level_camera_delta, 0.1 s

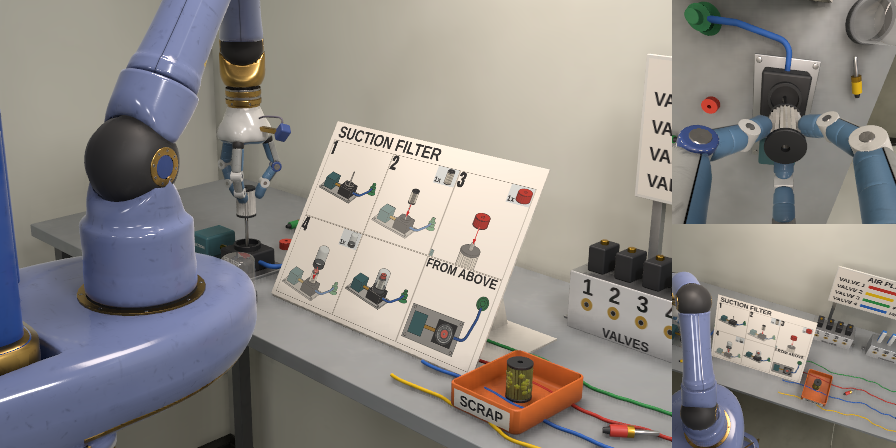R -156 488 1648, 0 100 -1, -95 -1 -32, 27, tips 0 -20 146, 19 11 146, -19 11 146. Base. Camera 1448, 0 31 95, 100 1 0

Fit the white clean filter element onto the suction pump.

R500508500500500500485t500512495i485493493m516491492 B500500500
